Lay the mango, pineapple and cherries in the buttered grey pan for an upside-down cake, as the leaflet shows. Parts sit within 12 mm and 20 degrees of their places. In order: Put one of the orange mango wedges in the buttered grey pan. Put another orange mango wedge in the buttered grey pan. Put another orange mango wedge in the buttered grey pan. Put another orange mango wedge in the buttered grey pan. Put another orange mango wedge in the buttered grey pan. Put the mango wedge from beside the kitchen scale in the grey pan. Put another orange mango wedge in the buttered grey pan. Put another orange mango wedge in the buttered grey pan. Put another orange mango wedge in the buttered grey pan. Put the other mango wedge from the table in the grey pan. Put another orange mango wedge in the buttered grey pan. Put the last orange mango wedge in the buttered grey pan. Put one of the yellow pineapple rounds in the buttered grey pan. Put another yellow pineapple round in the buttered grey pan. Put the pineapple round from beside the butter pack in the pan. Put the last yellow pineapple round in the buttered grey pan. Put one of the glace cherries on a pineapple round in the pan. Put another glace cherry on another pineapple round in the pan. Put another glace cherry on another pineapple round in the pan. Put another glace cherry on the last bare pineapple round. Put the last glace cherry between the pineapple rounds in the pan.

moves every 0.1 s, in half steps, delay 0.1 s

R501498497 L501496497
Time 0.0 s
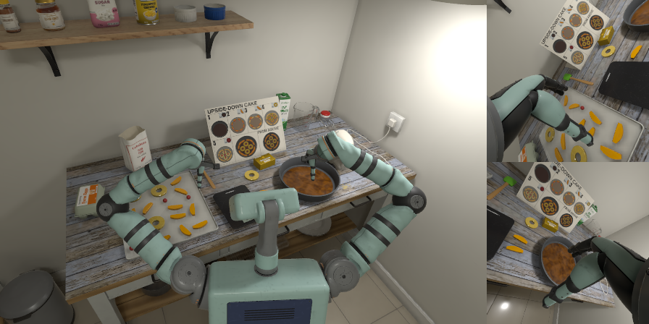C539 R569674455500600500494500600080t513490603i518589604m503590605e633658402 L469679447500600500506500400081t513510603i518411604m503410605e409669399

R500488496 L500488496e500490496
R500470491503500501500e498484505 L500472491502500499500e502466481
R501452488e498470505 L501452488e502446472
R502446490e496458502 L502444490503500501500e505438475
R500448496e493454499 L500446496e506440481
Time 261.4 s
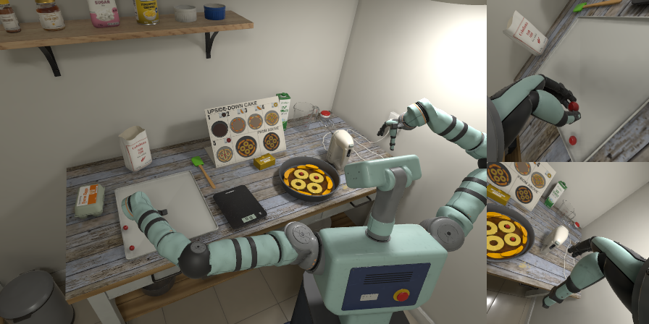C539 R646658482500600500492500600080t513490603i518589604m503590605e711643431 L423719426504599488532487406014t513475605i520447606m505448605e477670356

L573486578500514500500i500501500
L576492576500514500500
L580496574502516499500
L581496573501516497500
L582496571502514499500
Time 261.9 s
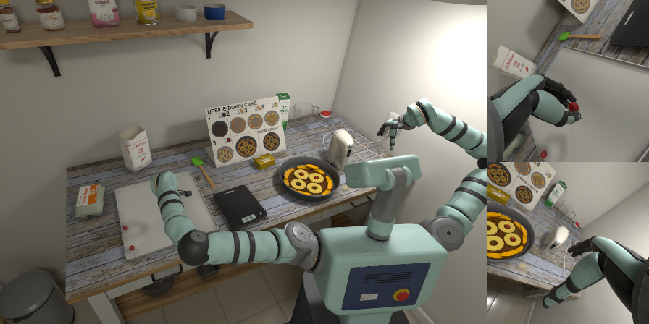C539 R646658483500600500492500600080t513490603i518589604m503590605e711643431 L445717449502599488517487402015t513475605i520447606m505448605e475666366

L585496567502514499500
L587496566500516500500
L588496563500516500500
L590496560502516499500
L593496556502516499500
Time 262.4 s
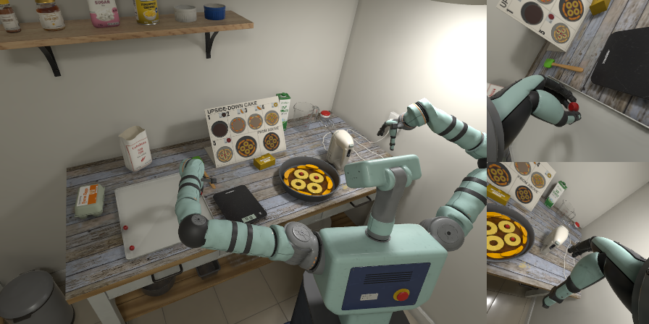C539 R646658483500600500492500600080t513490603i518589604m503590605e711642431 L469717468500599487503487401015t513475605i520447606m505448605e474665379

L594496554500516500500
L597496550502516499500e507490563
L598496547502514499500e510488564
L598494545500514500500
L601498541499516498500
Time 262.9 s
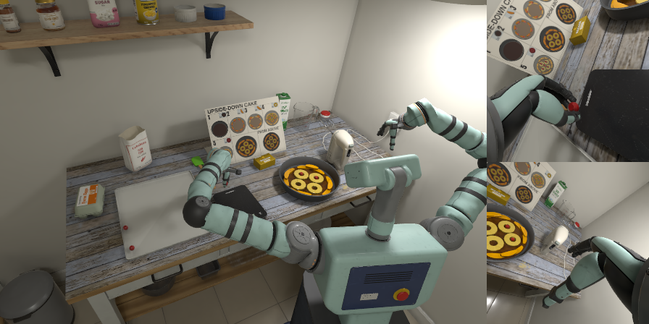C539 R646658483500600500492500600080t513490603i518589604m503590605e711642431 L495717483498599487489487401015t513475605i520447606m505448605e476663396

L602496538502516499500
L603496536502516499500
L605496530502516499500
L606496528502516499500e533490566
L606496525502516499500e541486569
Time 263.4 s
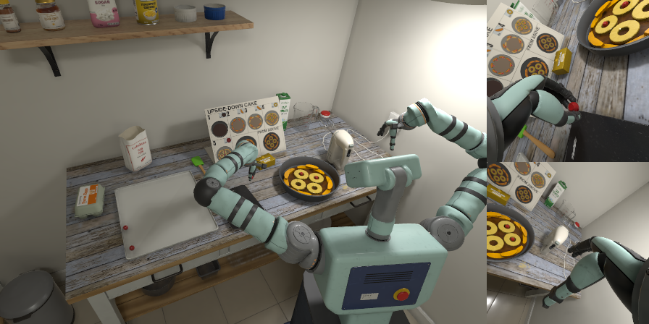C539 R646658483500600500492500600080t513490603i518589604m503590605e711642431 L524717493497599488474487404015t513475605i520447606m505448605e483660414

L605496521500514500500
L606496519500514500500
L608498515502516499500
L607498513502516499500
L607496509501514497500
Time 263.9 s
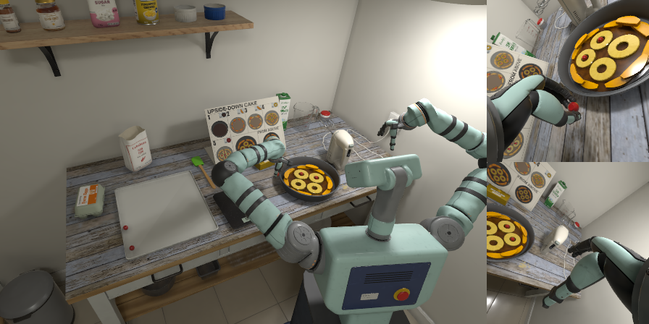C539 R646658483500600500492500600080t513490603i518589604m503590605e712642431 L554717499494599488460487409015t513475605i520447606m505448605e497658432

L608498506501514497500e565496554
L607504504502514499500
L606512501502514499500
L599526497502514499500
L589544495500512500500
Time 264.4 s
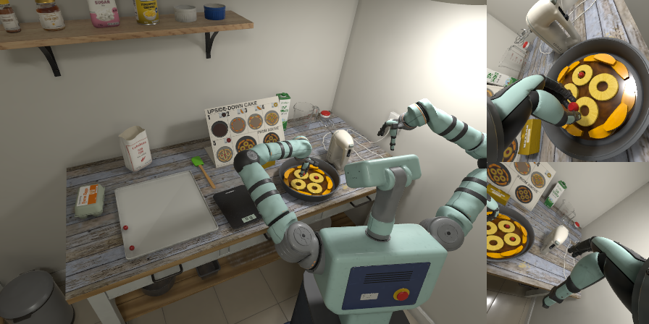C539 R647658483500600500492500600080t513490603i518589604m503590605e711643431 L583719501493599489448487416015t513475605i520447606m505448605e516659445

L563558495500508500500
L534564496502504499500
L512554496
L501536497
L496516497
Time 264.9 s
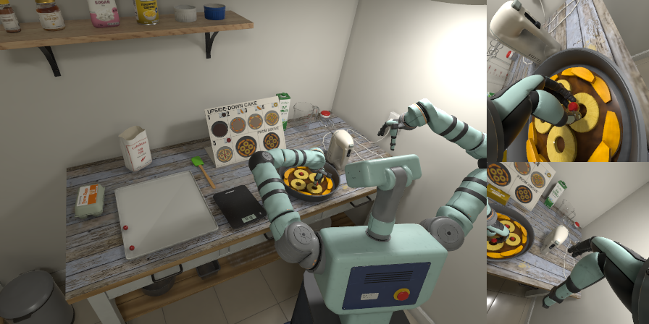C539 R647658483500600500492500600080t513490603i518589604m503590605e711643431 L596734500492599489444487418015t513475605i520447606m505448605e523667451

L496504497
hold
hold
hold
hold
L496496497
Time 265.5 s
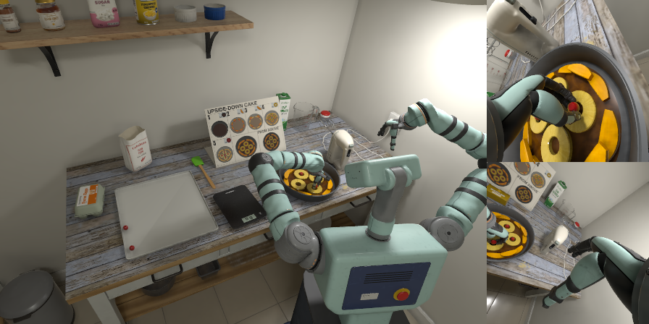C539 R647658483500600500492500600080t513490603i518589604m503590605e711643431 L596736500493599490444487418015t513475605i520447606m505448605e523667451

hold
L496498497
hold
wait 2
Lt500499500
Lt500499500i500501500
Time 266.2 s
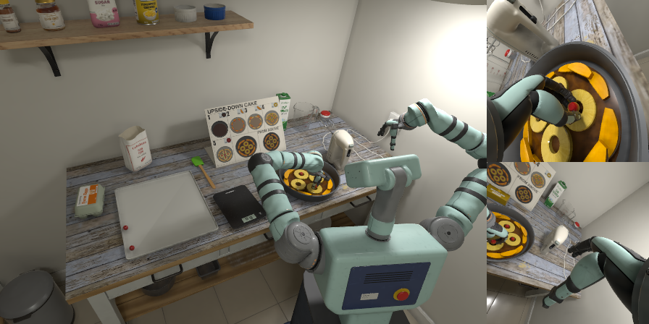C539 R647658483500600500492500600080t513490603i518589604m503590605e711643431 L595736500493599490444487418015t513475605i520447606m505448605e523667451

Lt500501500i500499500m500499500
Lt500502500i500498500m500498500
Lt500503500i500497500m500497500
Lt500503500i500496500m500496500
Lt500504500i500495500m500495500
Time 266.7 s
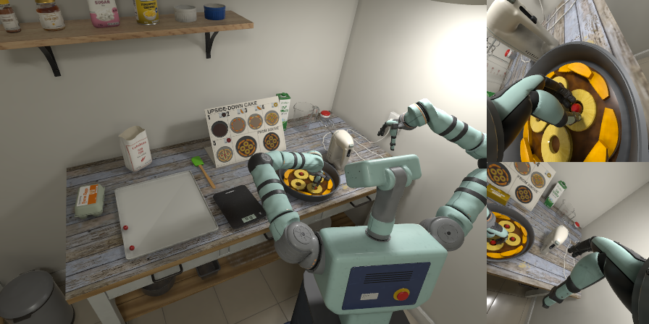C539 R647658483500600500492500600080t513490603i518589604m503590605e711643431 L595736500493599490444487418019t512478605i520445606m505446605e523667451

Lt500502500
hold
hold
L498488496e501492497
L498468496e502480495
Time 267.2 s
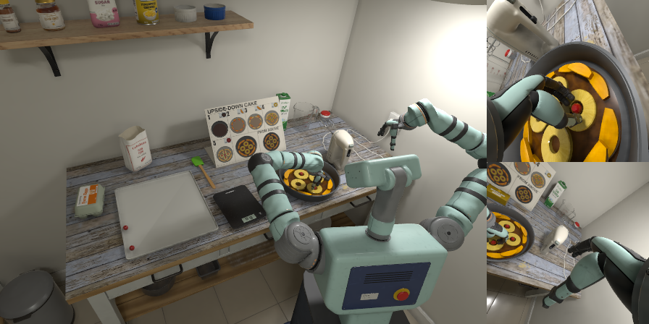C539 R647658483500600500492500600080t513490603i518589604m503590605e711642431 L595736500493599490444487418026t512480605i520441606m505442605e523666451

L490446494500498500500
L475430486500494500500i500501500
L453428474500488500500
L428442464500480500500
L410460458499476498500
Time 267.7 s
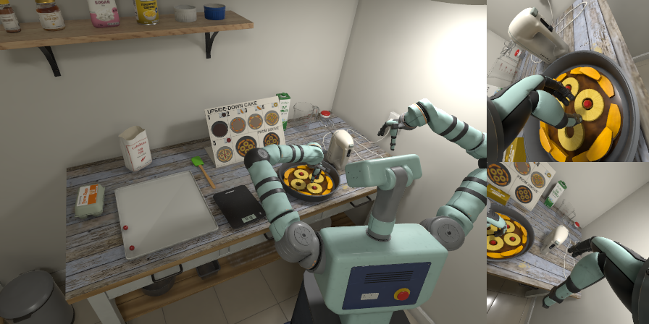C539 R647658483500600500491500600080t513490603i518589604m503590605e712642431 L588721497494599490449488415026t512480605i520442606m505442605e513656443

L402476453497476499500
L400488452498476501500
L400496452498476501500
L402498451498476501500e440496429
L402498451498476501500
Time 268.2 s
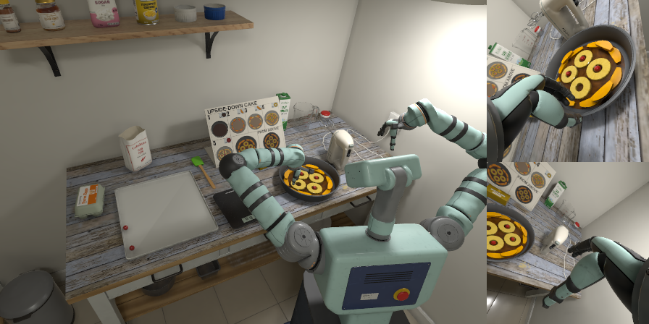C539 R646658483500600500491500600080t513490603i518589604m503590605e712643431 L561717485497599489470489405026t512480605i520442606m505442605e493653424

L402498451498478501500
L402498451496478502500
L400498452497478504500
L400498452499480503500
L402498453498480501500
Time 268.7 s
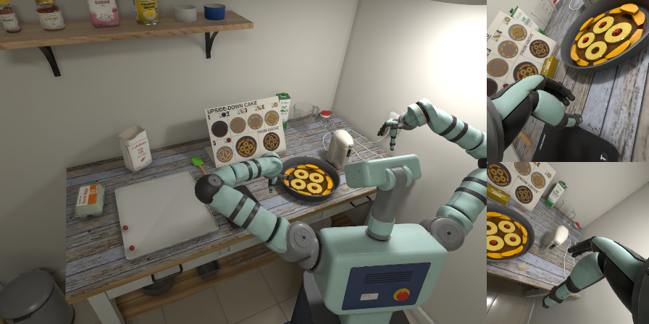C539 R646658483500600500491500600080t513490603i518589604m503590605e711643431 L533716472499599488491488401026t512480605i520442606m505442605e478658398

L402498453498480501500
L402498451498480501500
L402498451498482501500
L400498452499484503500
L402498451499484503500e503530422
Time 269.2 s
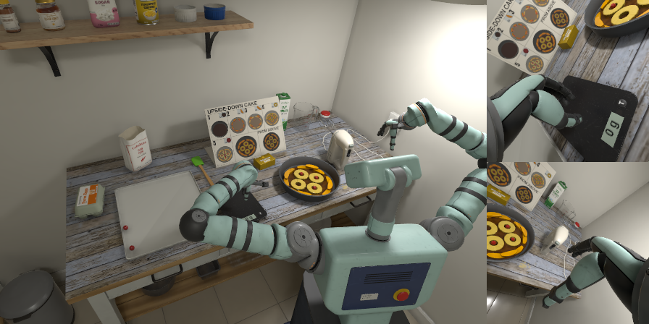C539 R646658483500600500491500600080t513490603i518589604m503590605e711643431 L506717459502599488508488401026t512480605i520442606m505442605e474667372

L402498453498484501500e506534432
L402498453498484501500e510530439
L402498451499484503500e513524446
L402496451499486503500e513518455
L402496453499486503500e512518465
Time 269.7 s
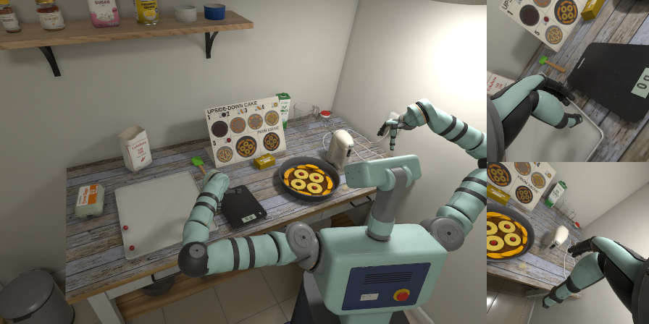C539 R646658483500600500491500600080t513490603i518589604m503590605e711643431 L479717447504599488523488403026t512480605i520442606m505442605e477675354

L402496453499486503500e510518470
L402498451500488500500e509514478
L402498451500488500500e506510486
L402498453499488503500e502510495
L402496453499490503500e500506500
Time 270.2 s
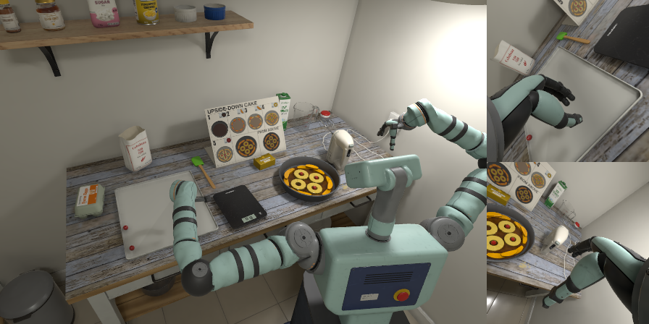C539 R646658483500600500492500600080t513490603i518589604m503590605e711642431 L451717434506599489534488407026t512480605i520442606m505442605e479680348

L404496452499490503500e496502506
L404496452499490503500e492502515
L402496453499492503500e492498520
L402500453499492503500e489498528
L406506455499492503500e487498536
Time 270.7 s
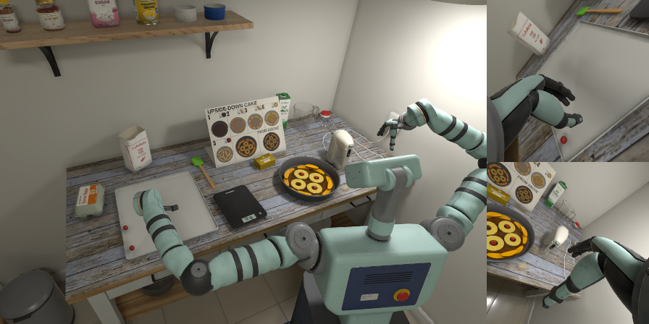C539 R646658482500600500491500600080t513490603i518589604m503590605e711642431 L424717422507599489541487410026t512480605i520442606m505442605e477680352

L413516456499494503500
L428524464499496503500
L453530477
L475526486500498504500
L490512494
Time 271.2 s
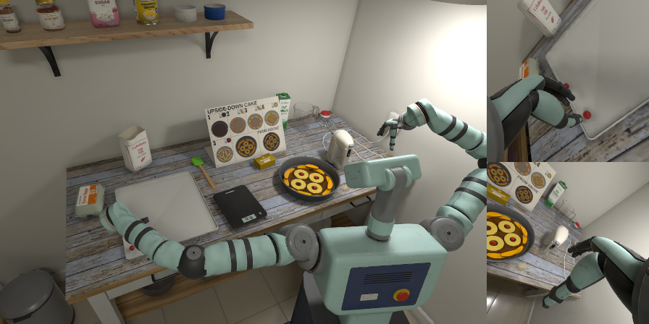C539 R646658483500600500491500600080t513490603i518589604m503590605e712642431 L405724413507599489545487412026t512480605i520442606m505442605e474680362

hold
hold
hold
hold
hold
L505494497
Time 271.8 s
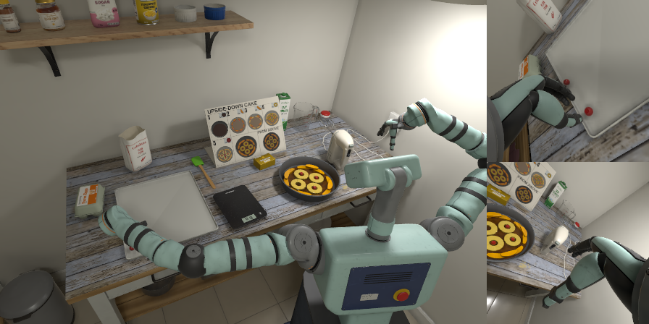C539 R646658483500600500492500600080t513490603i518589604m503590605e711642431 L404726413506599489545488412026t512480605i520442606m505442605e474680362

L507494496
hold
hold
hold
L504516500
L506534499
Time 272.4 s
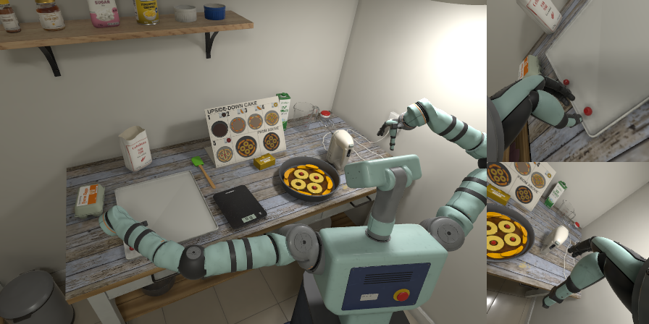C539 R646658483500600500492500600080t513490603i518589604m503590605e711642431 L405726413506599489545488412026t512480605i520442606m505442605e475681361

L504538498
L503538496500500500500
L503532496
L504524498
L502514499
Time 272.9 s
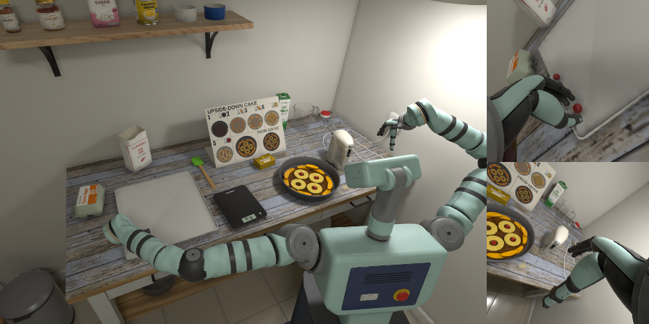C539 R646658483500600500492500600080t513490603i518589604m503590605e711642431 L405737412506599489545487412026t512480605i520442606m505442605e475685361

L502506499
L504500498
Li500499500
hold
Lt500495500i500504500m500503500
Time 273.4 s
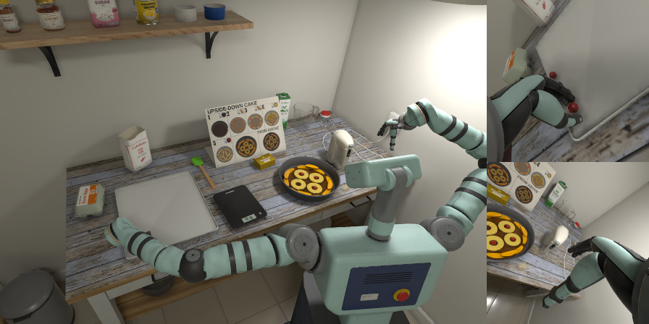C539 R646658483500600500492500600080t513490603i518589604m503590605e711642431 L405739413506599489546488412026t512480605i520442605m505442605e475685361

Lt500494500i500505500m500505500
hold
Lt501496499m500502500
Lt500499500m500501500
Li500501500
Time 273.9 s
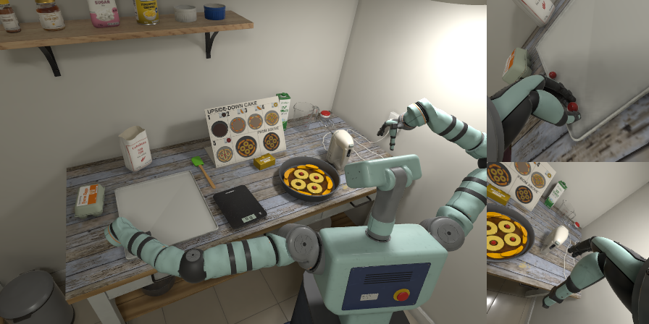C539 R646658483500600500492500600080t513490603i518589604m503590605e711642431 L405739413506599489546488412016t513475605i520446606m505446605e475685361

Lm500501500
L501494497t500499499
L502490499i500501500
L502480499
L504468498
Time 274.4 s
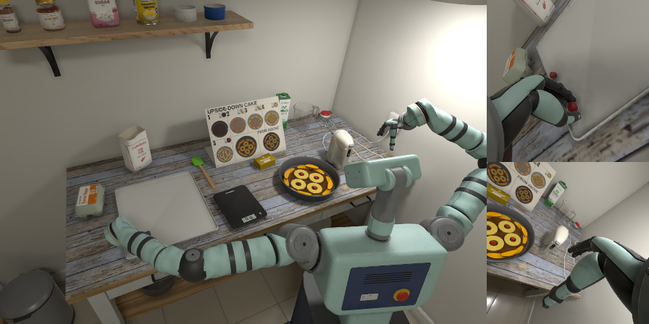C539 R646658483500600500492500600080t513490603i518589604m503590605e711642431 L405737413506599489545488412016t513475604i520447606m505446605e474684361

L504454498t500498500
L504446498i500501499
L504462498
Lm501501500
Li500501500
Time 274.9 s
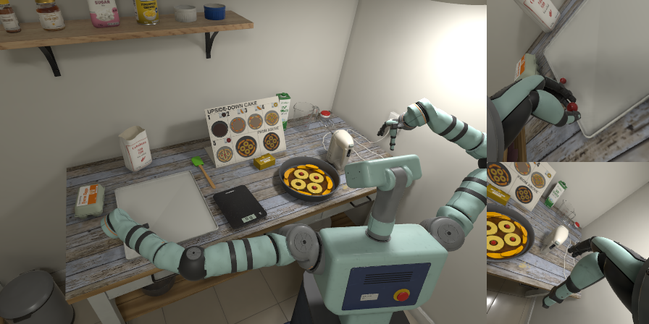C539 R646658483500600500492500600080t513490603i518589604m503590605e711642431 L405728413506599489546488412015t513475605i520447605m505446605e475681360

hold
hold
Lm500502499
L504488500
L509470504m499502499
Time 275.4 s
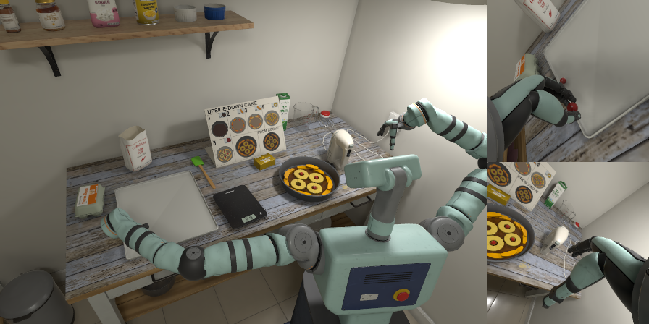C539 R646658483500600500492500600080t513490603i518589604m503590605e712642431 L405728413506599489545488412015t513475605i520447605m506447605e475681360

L520454517
L539450538500502500500e502490495
L556456557500504500500e504492494
L567470567500504500500e501490497
L573482571500506500500t500498499e499490503
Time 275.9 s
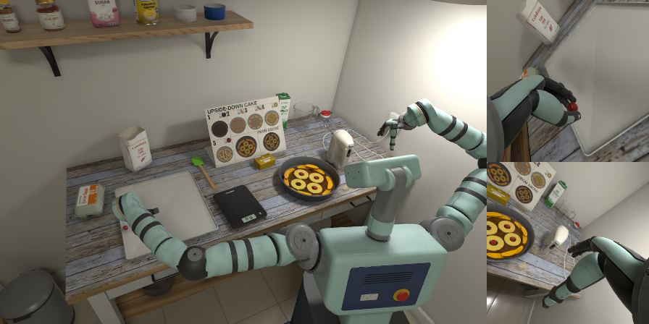C539 R646658483500600500492500600080t513490603i518589604m503590605e711642431 L417718425505599488544487411015t513475605i520448605m505447605e475678358

L578490571501506497500i499500500e499490507
L580494570501506497500e497490513
L580496570502508499500t500497499
L581496569502508499500
L585496567501508497500
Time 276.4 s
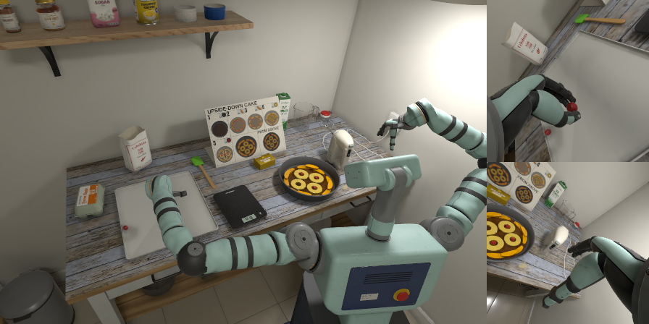C539 R646658483500600500492500600080t513490603i518589604m503590605e711642431 L438717445504599488538488408015t513474604i519447605m505447605e475674362

L586496564501508497500t500498500
L587496562502508499500i501500500
L587496562500510500500
L588496559500512500500
L589496556502512499500
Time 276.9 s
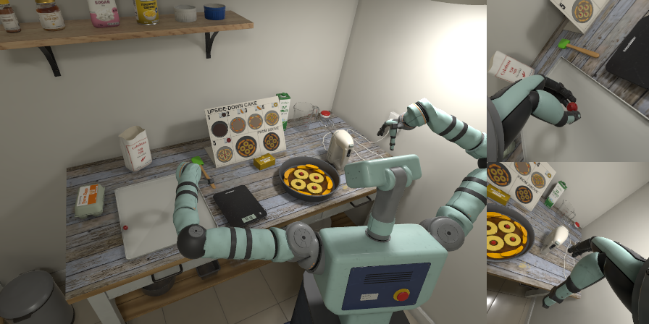C539 R646658483500600500492500600080t513490603i518589604m503590605e711642431 L462717462503599487529487405015t513474604i520447605m505447605e474668372

L592496554502510499500
L593496552502512499500
L593496552501512497500
L594496549500512500500i499501500
L596496548500514500500m501501500e514474569
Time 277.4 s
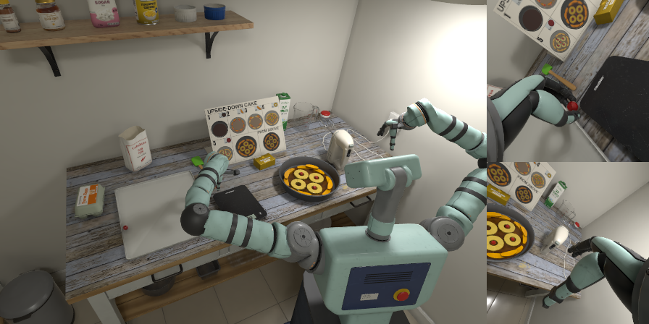C539 R646658483500600500492500600080t513490603i518589604m503590605e711642431 L487717477502599487519487403015t513474604i520446606m505447605e475663388

L597496545502516499500e522466570
L598494543502514499500e523472569
L598494540502514499500i500502499e527478572
L598498538500516500500e531480572
L598496536500516500500e538478571
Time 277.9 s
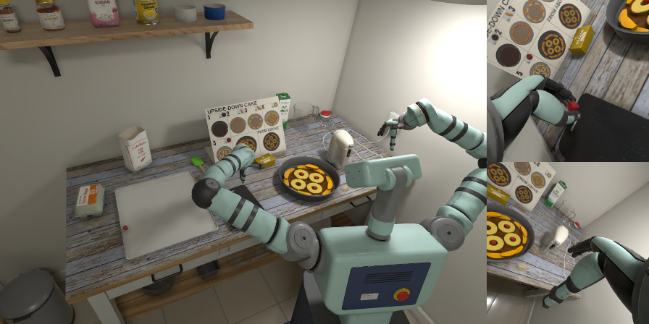C539 R646658483500600500492500600080t513490603i518589604m503590605e711642431 L514717490500599487505487401015t513474604i520447605m506447605e482655407

L600496535501516497500t500498500m499501500e541480569
L599496533501518497500i500502500e546484569
L600496530502518499500m499500500
L601496528502518499500
L602498525502518499500
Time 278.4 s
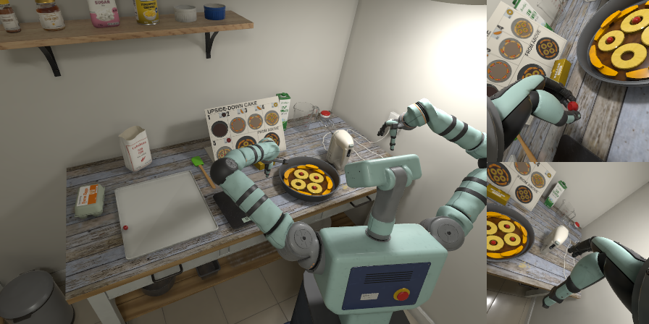C539 R646658483500600500492500600080t513490603i518589604m503590605e711642431 L542717499498599487488487402015t512474605i520447606m505447605e495651425

L602500525502518499500
L601506523502518499500
L599518520502518499500e564510557
L593534516502518499500t501498499e565516554
L578550512502516499500
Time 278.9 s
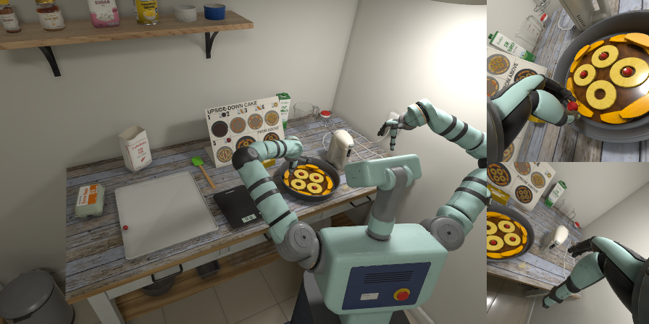C539 R647658483500600500492500600080t513490603i518589604m503590605e712642431 L570721505496599488471487405015t512474605i520447606m505447605e512652440

L548560507502510499500
L521560503
L504546500501502497500i499502499
L499528498
L498512496
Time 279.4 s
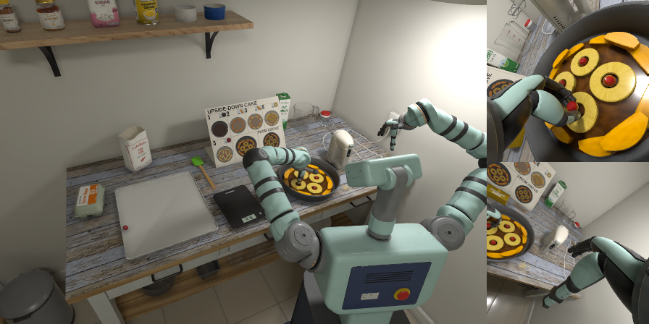C539 R647658483500600500492500600080t513490603i518589604m503590605e712642431 L577735507496599488466487407015t513474604i520447605m505447605e518659446

hold
hold
Lt500498500
hold
Li500502500
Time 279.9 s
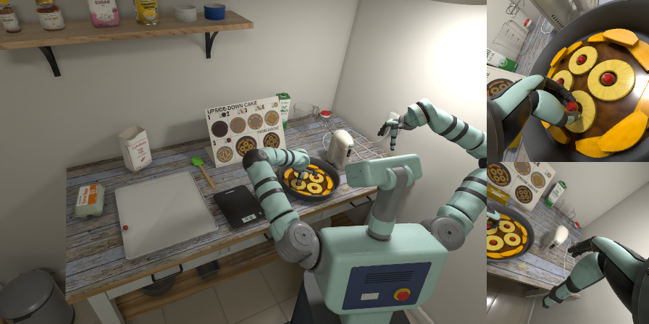C539 R647658483500600500492500600080t513490603i518589604m503590605e712642430 L577736506496599488466487407015t513475605i520447605m505447605e518660446

L495496498
hold
hold
L499498498
hold
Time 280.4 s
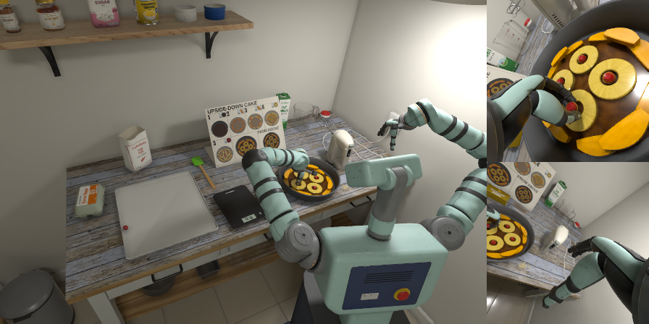C539 R647658483500600500492500600080t513490603i518589604m503590605e712642430 L577736507496599488466487407015t513474605i520448605m505447606e517660446

hold
Li500501499
Lt500504499i501495499m501494499
Lt500505499i501494499m501493499
Lt501506500i500493500m501493500
Lt500504500i500497500m500498500
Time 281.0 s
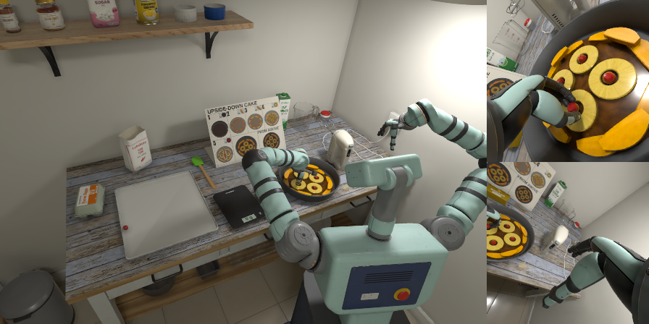C539 R647658483500600500492500600080t513490603i518589604m503590605e712642431 L577736507496599488466487407020t513477604i520444604m506443605e517660446

L499484498i499499501
L499466498
L495446503
L487430511
L469428522500496500500
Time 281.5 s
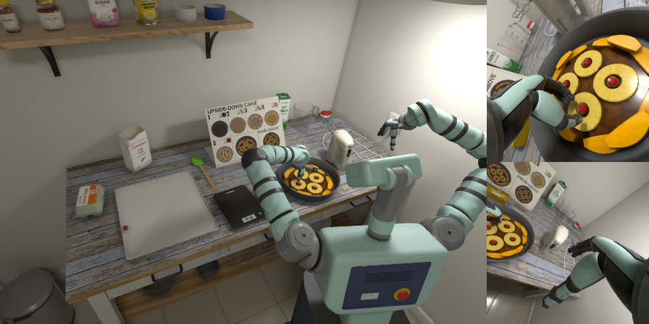C539 R647658483500600500492500600080t513490603i518589604m503590605e712642430 L576730507496599488466488407027t513480604i520441605m506441605e516657445

L445438534500492500500
L436460514500488500500e477488480
L432486476501484502500
L445502454501484502500
L467508452500488500500
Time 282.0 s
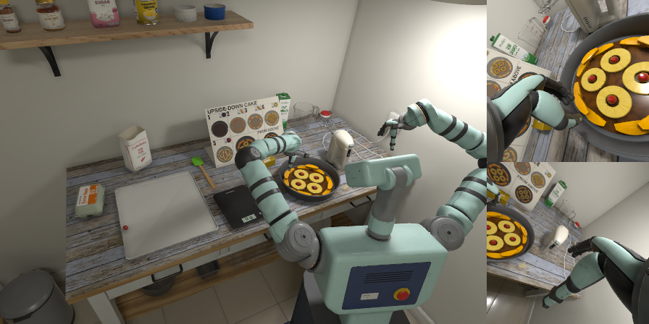C539 R646658483500600500491501600080t513490603i518589604m503590605e712642431 L561717509497599488476488404027t513480604i520441605m506441605e507652436

L486508467498492501500
L497504486
hold
hold
hold
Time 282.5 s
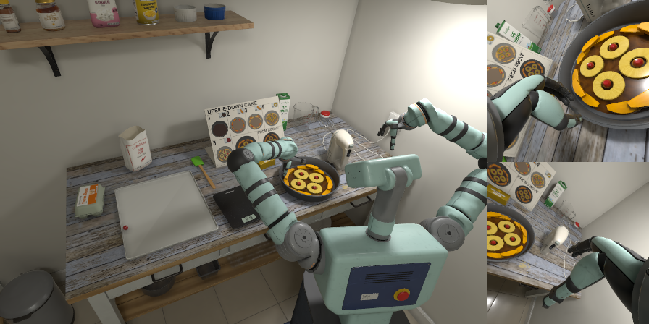C539 R647658483500600499492501600080t513490603i518589604m503590605e711642431 L558719504497599488481487403027t513480604i520441605m506441605e505651434

B500502501
B499508504
B498516507
B498525510
L489498496501500497500 B498533513
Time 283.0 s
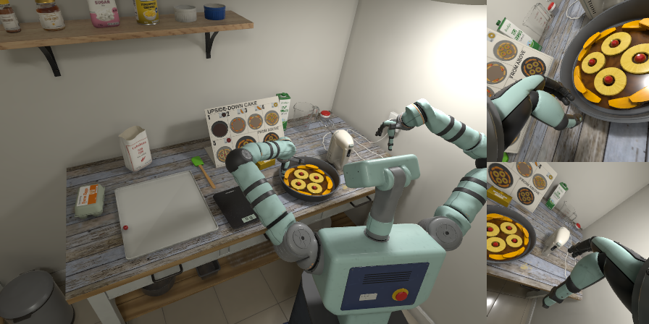C539 R641658482500600500490500599080t513490603i518589604m503590605e703642432 L552719502497599487483487402027t513480604i520441605m506441605e497651431

B497540516
B495546518
B495552521
B495557523
B494562525
